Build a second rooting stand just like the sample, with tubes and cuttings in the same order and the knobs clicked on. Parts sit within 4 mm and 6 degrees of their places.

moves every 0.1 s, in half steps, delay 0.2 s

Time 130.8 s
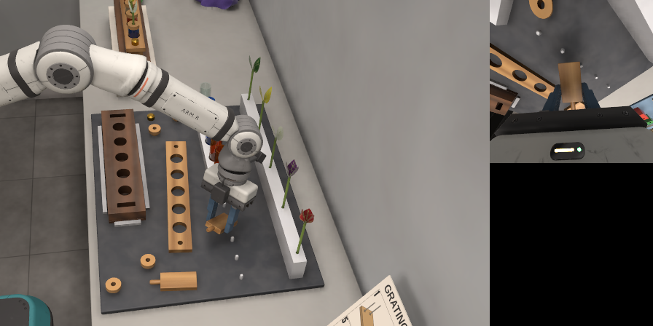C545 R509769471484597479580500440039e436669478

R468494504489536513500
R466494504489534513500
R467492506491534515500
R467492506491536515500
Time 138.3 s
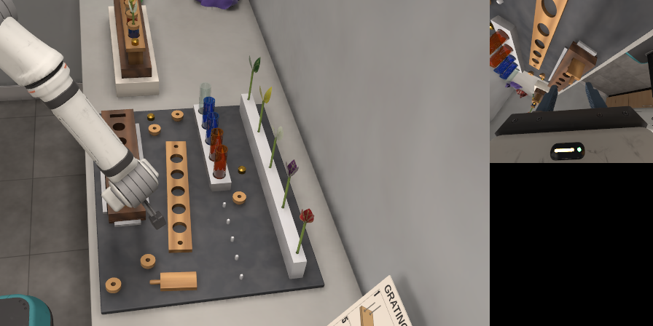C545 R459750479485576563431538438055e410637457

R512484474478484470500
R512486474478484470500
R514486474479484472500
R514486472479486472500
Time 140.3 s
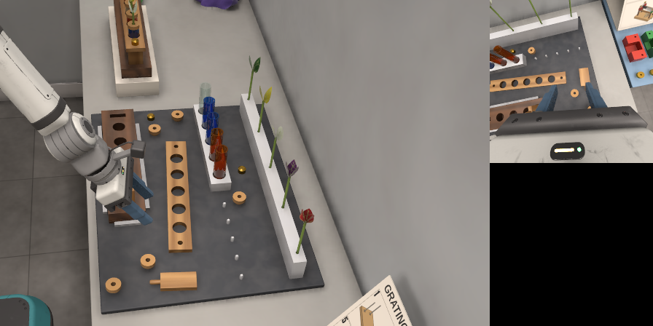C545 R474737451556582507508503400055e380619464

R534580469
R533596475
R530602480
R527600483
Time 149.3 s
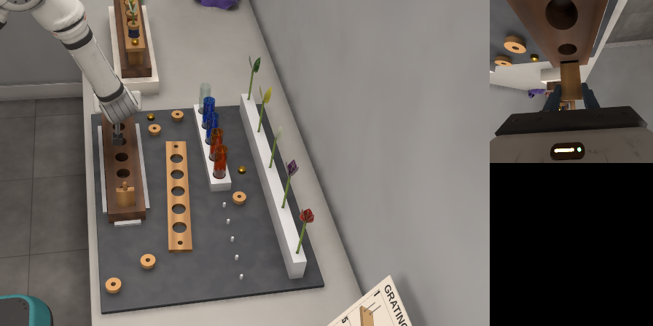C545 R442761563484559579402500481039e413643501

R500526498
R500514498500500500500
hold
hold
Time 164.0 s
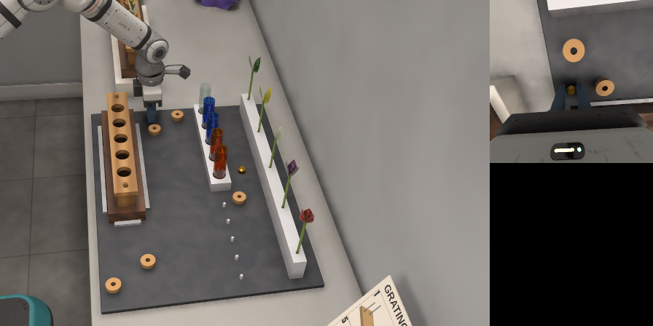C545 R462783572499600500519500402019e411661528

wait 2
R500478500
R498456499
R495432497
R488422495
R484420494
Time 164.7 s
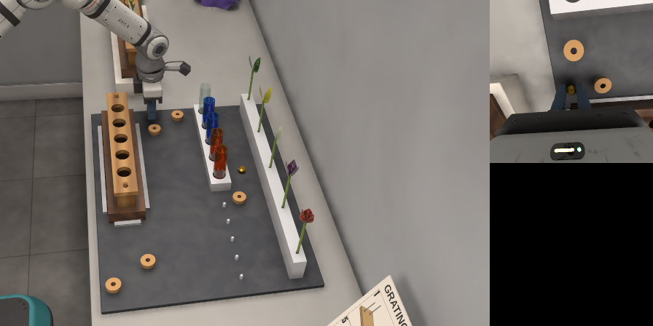C545 R462777572500600500519500402019e409656526

R477428489
R468440487
R461450485
R447456478
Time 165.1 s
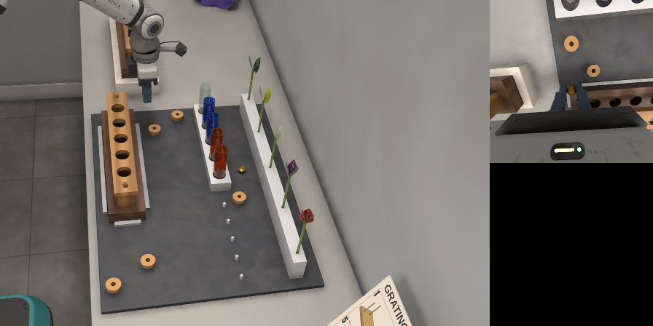C545 R459763571500600500519500402019e404648522

R436460473
R436470473
R449482477
R472498488
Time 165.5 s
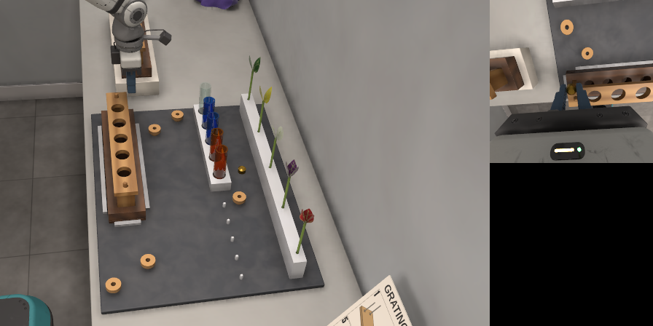C545 R448753566500600500519500402019e395637517

R489506497
hold
hold
R500500500
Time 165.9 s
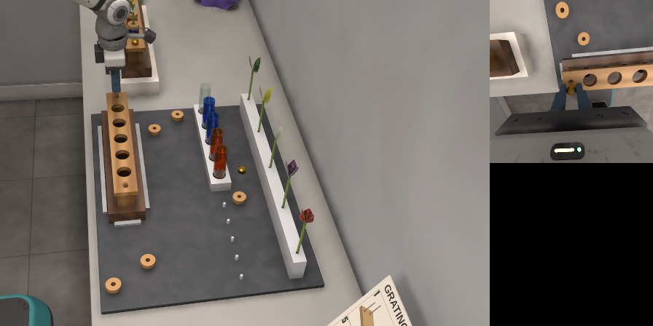C545 R441752563500600500519500402019e390633515

hold
hold
hold
R500510500
R502522500
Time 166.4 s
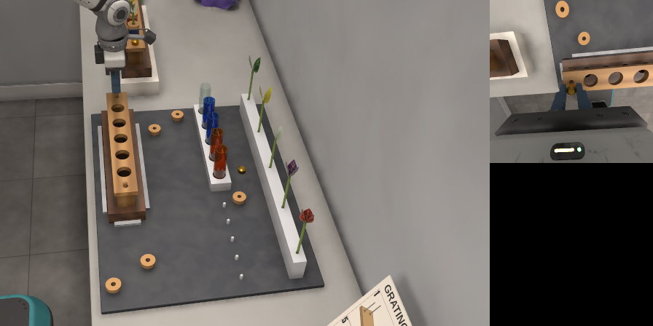C545 R441752563499600500519500402019e390634515

R502526500
R500522500
R498520500
R500518500
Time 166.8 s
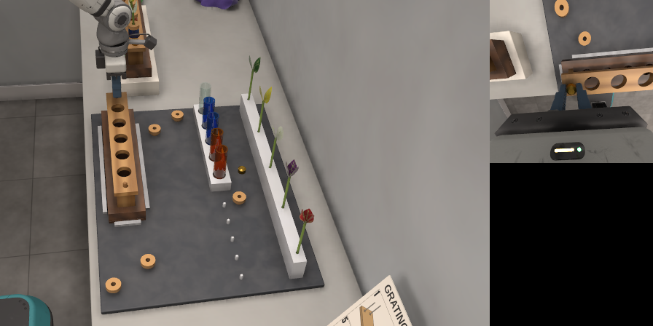C545 R442756563499600500519500402019e392635516

R500510500
hold
R500502500
R500498500
R500494500
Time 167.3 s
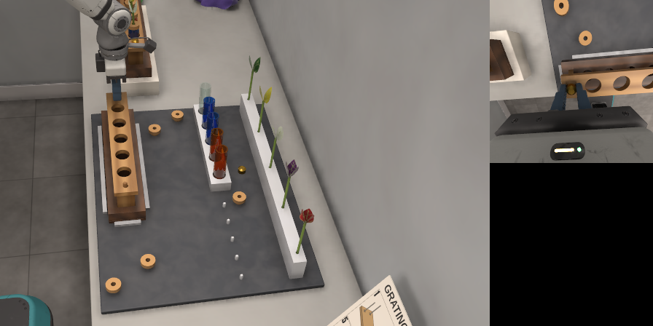C545 R442758563500600500519500402019e393636517

R500492500
R500492500
hold
hold
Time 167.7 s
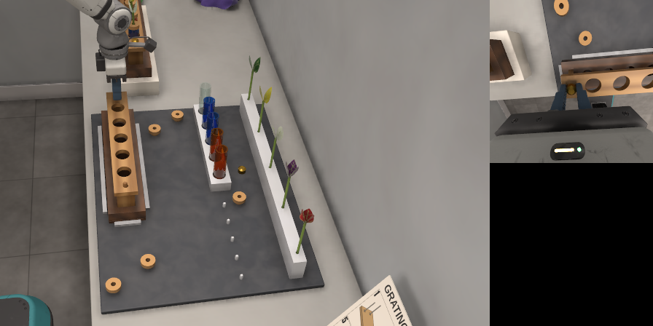C545 R442758564499600500519500402019e393636517

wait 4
R498498499
hold
hold
hold
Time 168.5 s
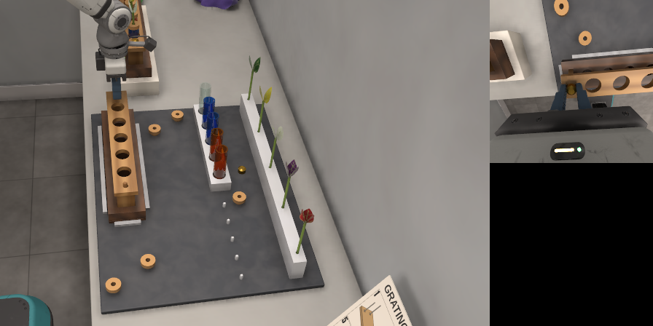C545 R442757563500600500519500402019e392636517

R500502500
R500504500
R500506500
R498504500500500500511
hold
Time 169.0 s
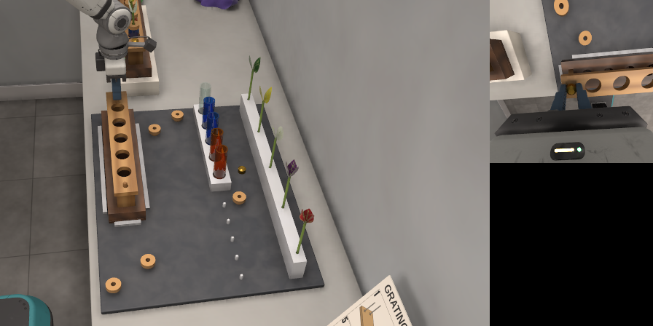C545 R442758563500600500519500402019e393636517

hold
hold
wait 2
R501484498
R505466497500500500503
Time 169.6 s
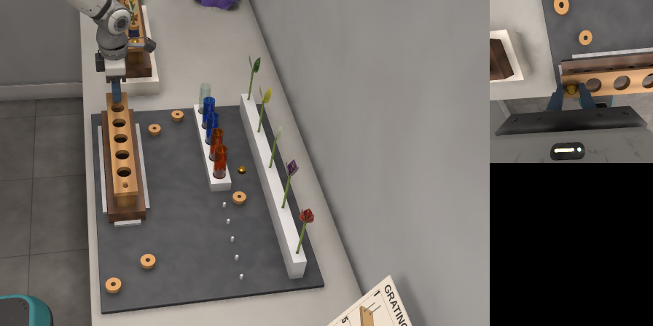C545 R441758564500600500519500402030e393636517

R526458487
R550462477500500498500
R578472466501500496500
R593482459
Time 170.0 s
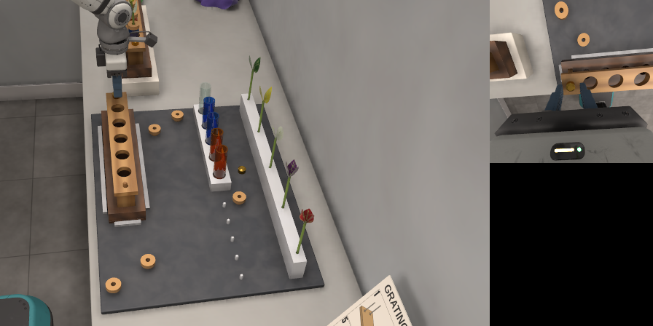C545 R443753562500600500519500402033e392634515

R600488455501500498500
R600490455499500496500
R600490455501500496500
R600488455501500496500
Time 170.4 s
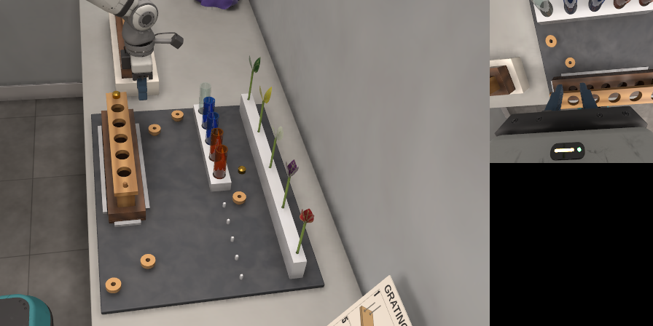C545 R461748554501600501519501402033e399636510

R600488455501500496500
R600490455499500494500
R598496455
R598500455501500496500
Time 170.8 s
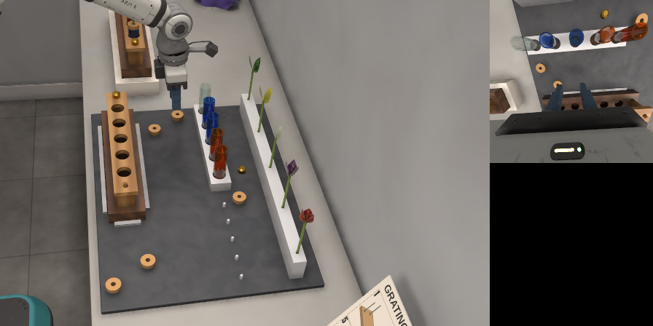C545 R485746544504600502519501402033e411644505

R597508458501500496500
R593516459501500496500
R582530463501500496500
R572542468501500496500
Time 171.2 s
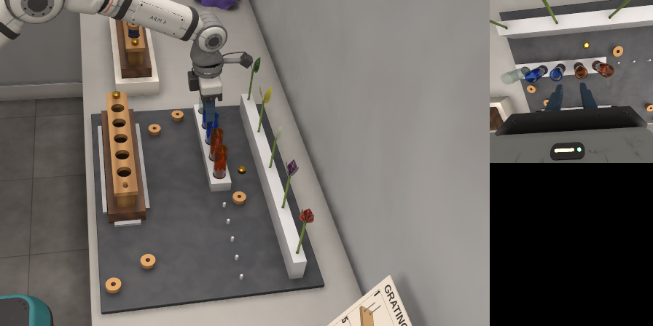C545 R503746536507600502519500402033e420652503

R557552474
R545562481499500496500
R530574488501502494500
R518580491
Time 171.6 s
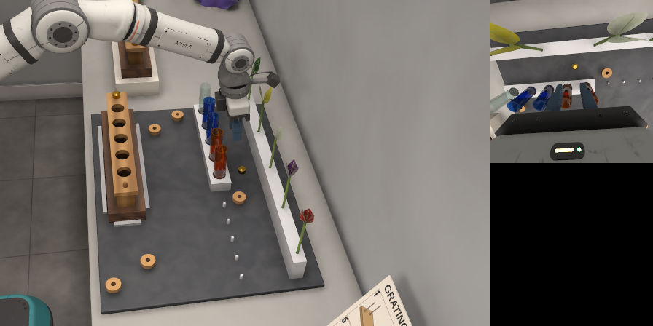C545 R518754529508600502519501402033e430665500

R509570494
R503554497
R500532500500500498500
R498516500
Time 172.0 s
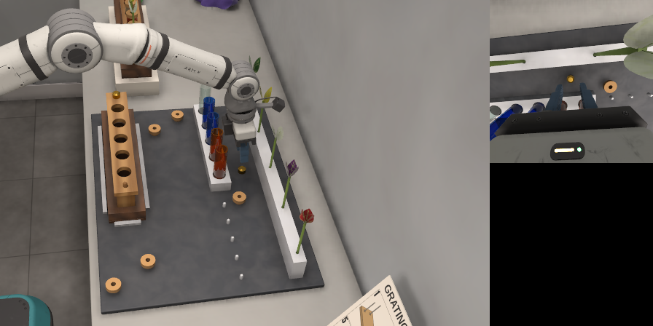C545 R523769527511599502519500402033e435675500

hold
R500502500
hold
hold
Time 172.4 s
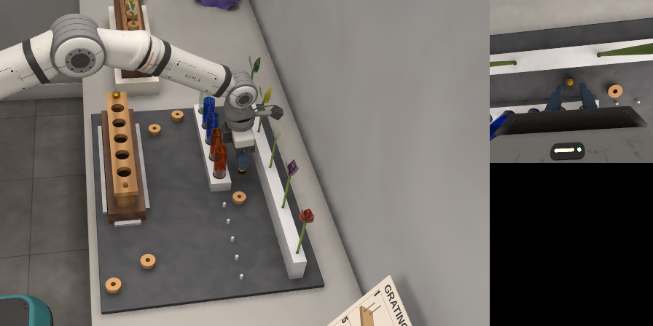C545 R523774527511599502519500402033e436677501

hold
R503508503
R505518505
R505528505
R502532501
R500528500
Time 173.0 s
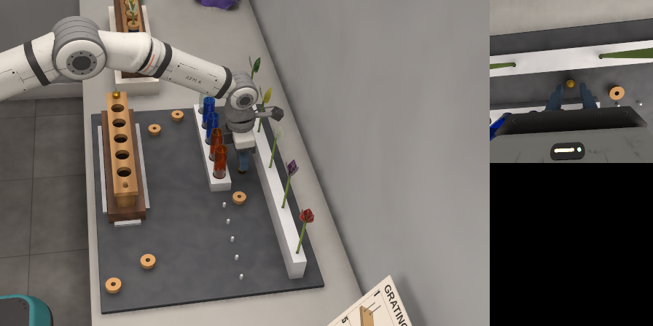C545 R524776527511599502519500402033e437679501

R500520500
R500508500
hold
R498500500501500498467
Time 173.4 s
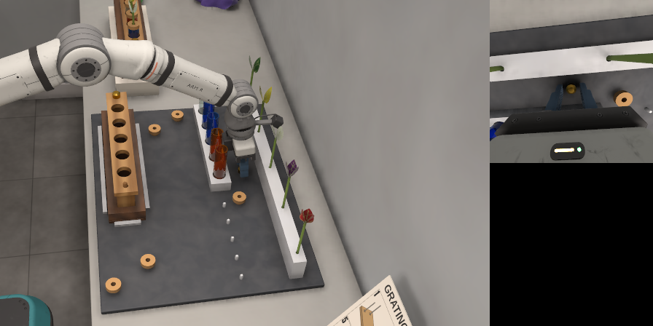C545 R524782528511599502519500402033e438683501

hold
R500498500500500500500
hold
hold
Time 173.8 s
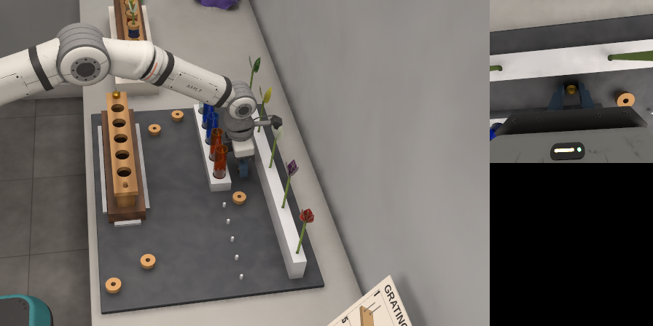C545 R524782528512599503519500402023e438683501

hold
hold
hold
R500480498
R500458498
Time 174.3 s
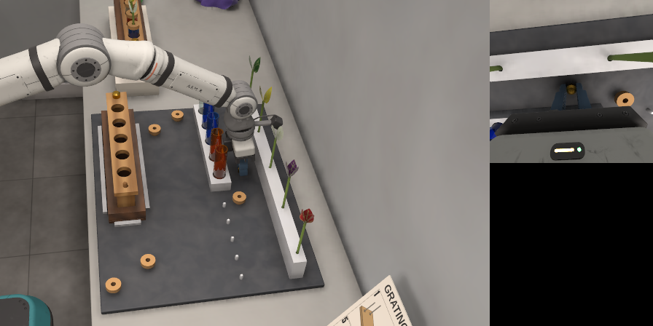C545 R524782528512599502519500402019e438683501

R498426499
R492408500
R485394498
R476398496
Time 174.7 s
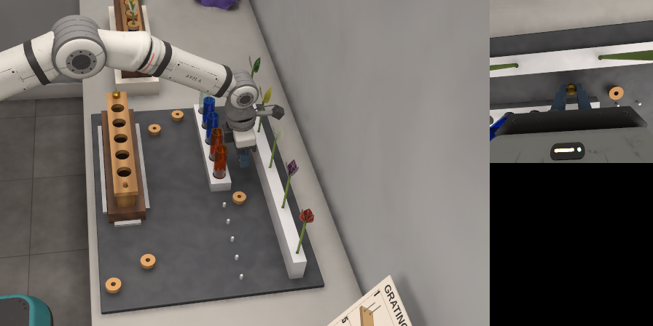C545 R524772527512599502519500402019e436678501

R465412490
R451430485
R434450475
R421466462
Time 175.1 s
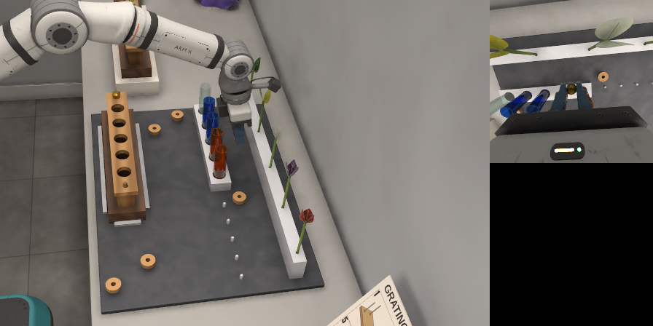C545 R518752526512599502519500402019e429663499

R414480451
R410490444
R409498440
R409502440
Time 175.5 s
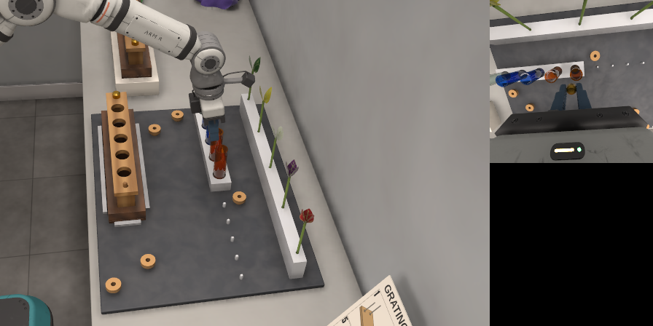C545 R502746518512599503518500402019e417646494

R411502438
R411504438
R411504438
R411504439
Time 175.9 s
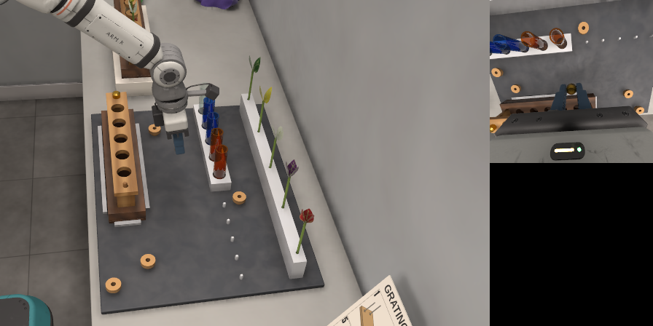C545 R483746505512599503519500402019e405633487

R413506441
R418510444
R438516456
R458518471
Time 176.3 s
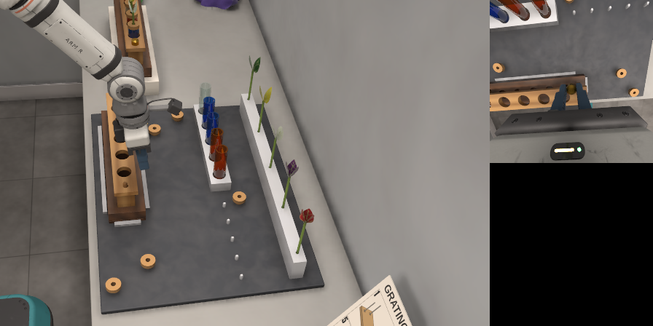C545 R464748493512599503519500402019e393625481

R480516486
R495512495
hold
hold
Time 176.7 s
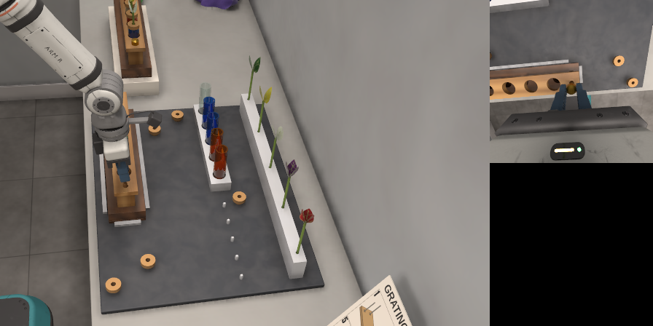C545 R456751487512599502519500402019e389623478

hold
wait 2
R500510500
R500522500
R500526502
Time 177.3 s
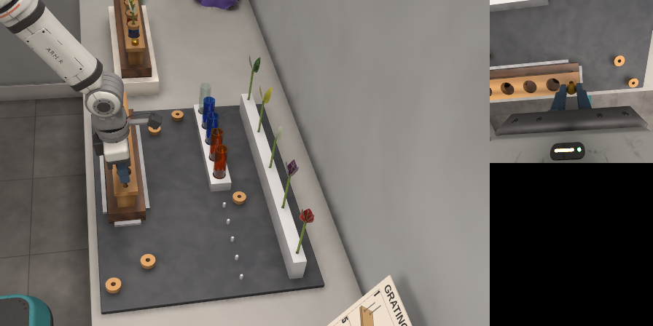C545 R457752487512599502519500402019e390623478

R500524502
R498520500
R498518500
hold
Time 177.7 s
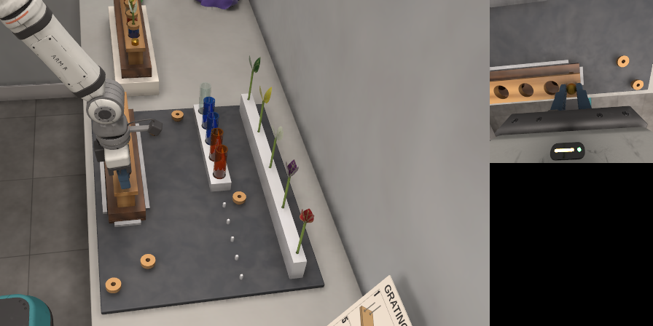C545 R457757487512599502519500402019e393625479

hold
R500502500
R500496500
R500494500
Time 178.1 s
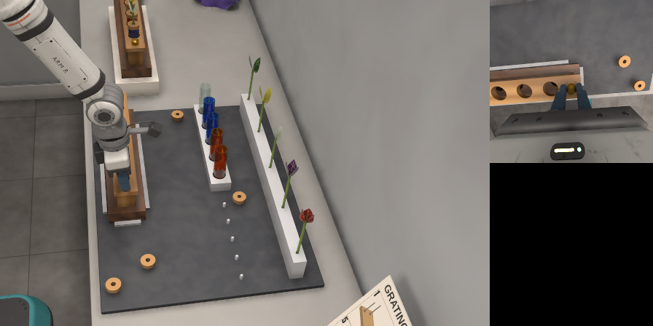C545 R457758487512599502519500402019e395626479

R500490500
hold
hold
hold
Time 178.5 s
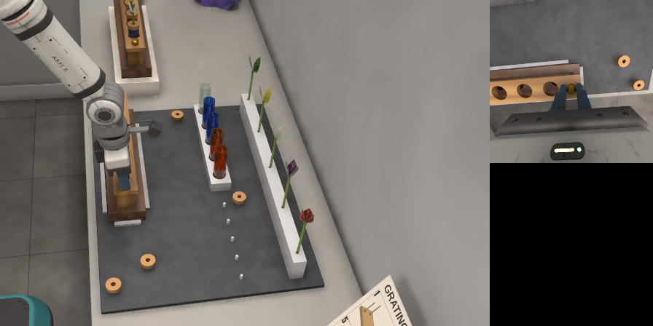C545 R457757487512599502519500402019e394625479

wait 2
R500502500
R500506500
R500506500
R500504500500500500511
hold
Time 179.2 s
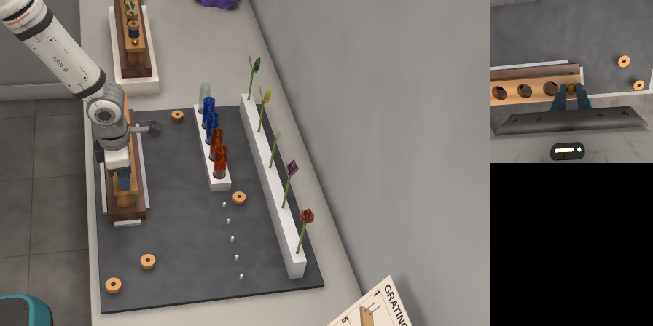C545 R457758487512599502519500402019e394625479

hold
hold
hold
hold
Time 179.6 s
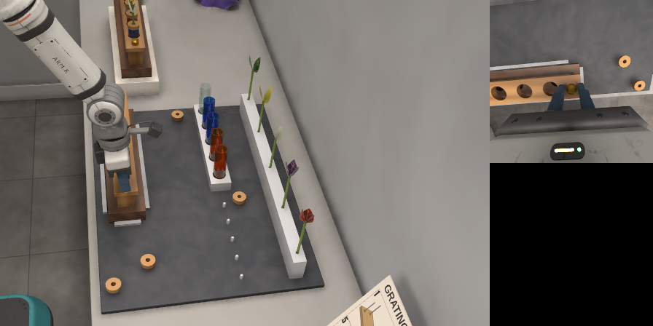C545 R457758487512599502519500402030e395626479

R500484500
R502470501500500500512
R515464509500500502500
R534468521
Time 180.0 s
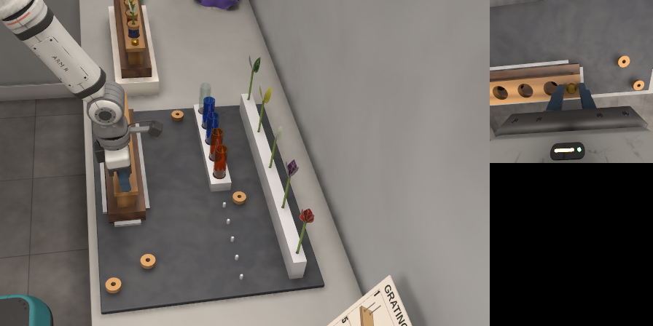C545 R457756487512599502519500402030e394625479

R560476535499500504500
R577484545499500504500
R586490549499500506500
R589492550499500506500
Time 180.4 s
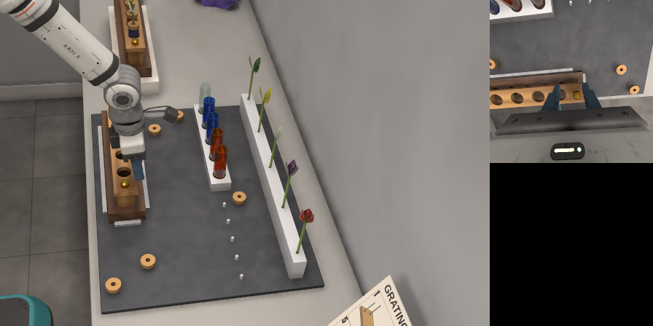C545 R466750493510600502519500402042e394625480

R590492550499500504500
R589492552499500504500
R589494550499500504500
R589494550499500504500
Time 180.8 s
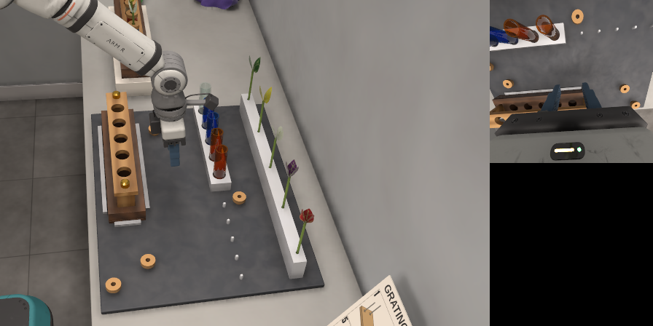C545 R484748503505600501519500402042e406634486

R586496549499500504500
R577500545499500504500
R555510532
R534518521500498502500
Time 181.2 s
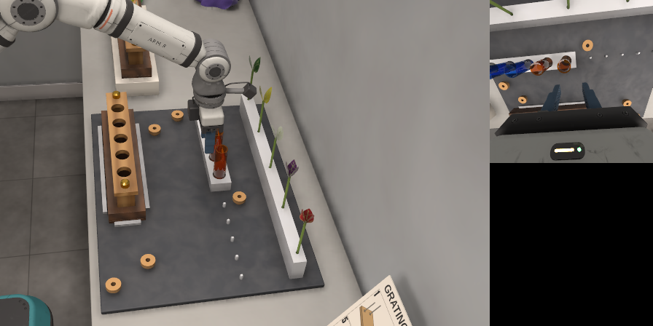C545 R503747513501600500518500402042e419647491

R515516509
R505510503
R500504500
hold
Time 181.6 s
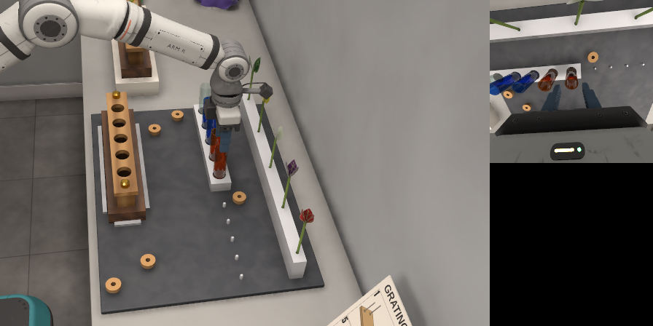C545 R509750517499600500519500402042e426657495

hold
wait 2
R500510498
R501524498
R502536500
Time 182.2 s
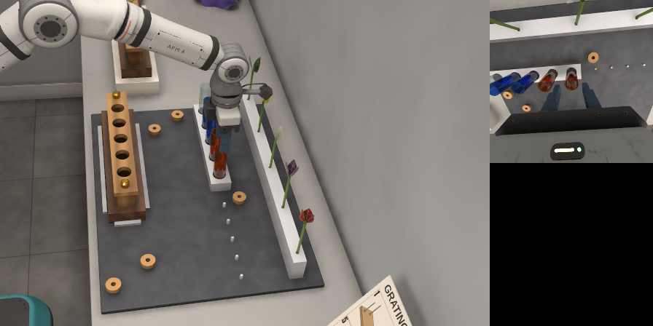C545 R509750517500600500519500402042e426657495

R500538500
R498532500
R498520500
hold
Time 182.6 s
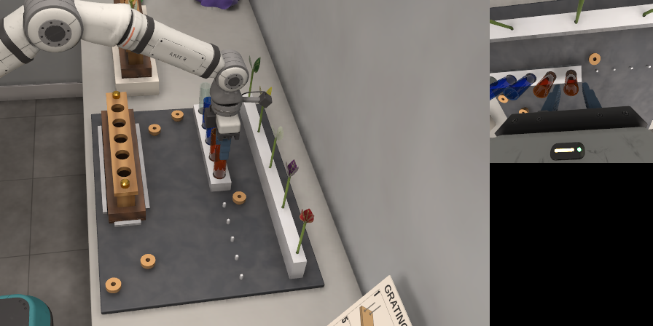C545 R509757517500600500519500402042e428660495

hold
hold
R500500498500500500494
hold
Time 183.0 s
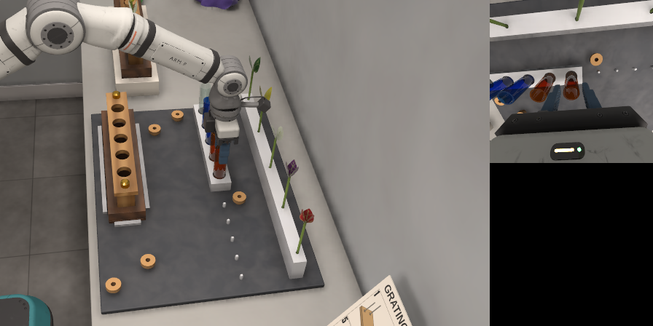C545 R509759517500600500519500402042e429661495

R500500500
R500500500500500500494
hold
R500500500500500500494
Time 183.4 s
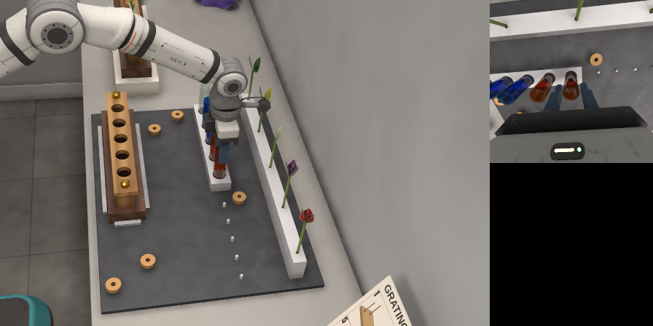C545 R509760517500600500519500402032e429661495

hold
hold
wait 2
R500478500
R500456500
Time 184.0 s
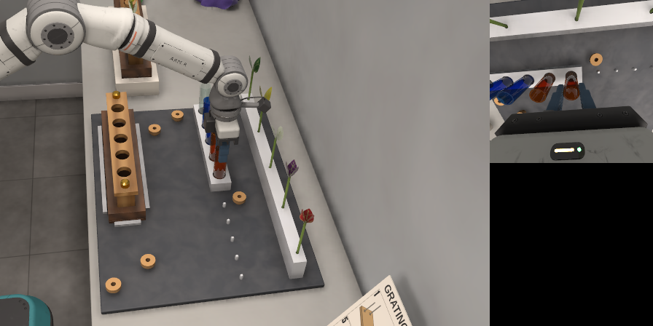C545 R509760517500600500519500402029e429661495

R498434499
R491428498
R468434497
R441448496
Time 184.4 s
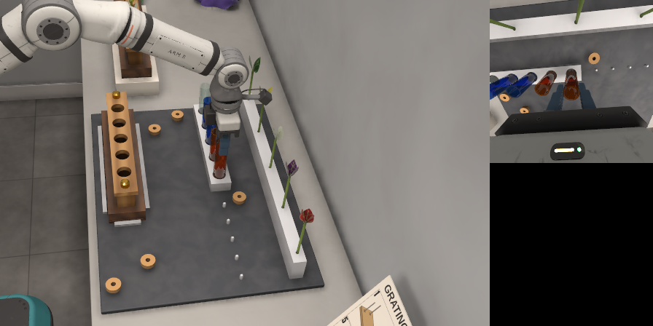C545 R509752517500600500519500402029e427657495

R414458492
R399464490
R390468488
R388470490
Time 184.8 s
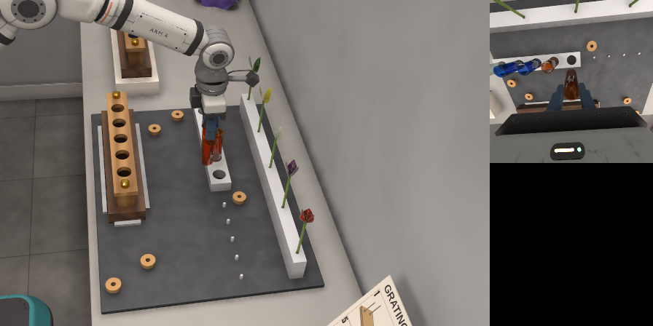C545 R498741516500600500519500402029e417645493

R390470490
R390470490
R392474489
R397478490
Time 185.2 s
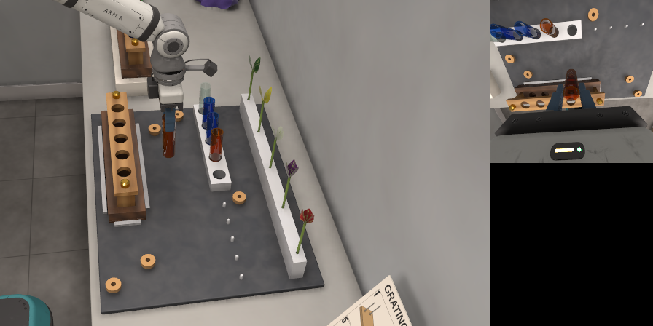C545 R475735514500600500519500402029e399630490

R420492493
R447506494
R475514498
R492512500
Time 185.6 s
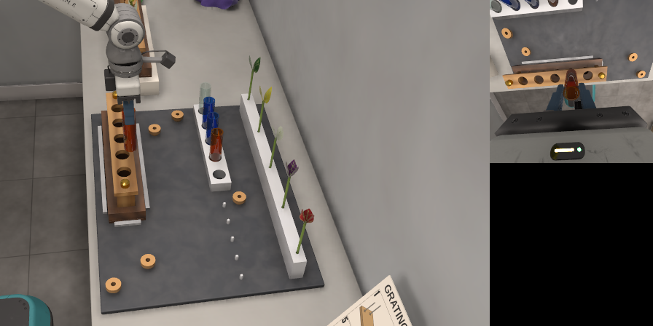C545 R455731512500600500519500402029e382621486

hold
hold
hold
hold
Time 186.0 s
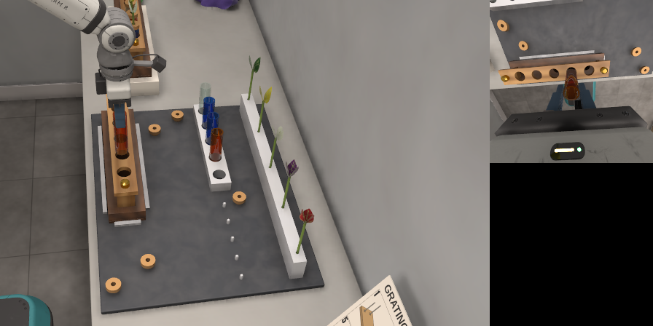C545 R452733512500600500519500402029e381620486

hold
R498510499
R498520499
R500528500
R502532500501500498500
R500544500
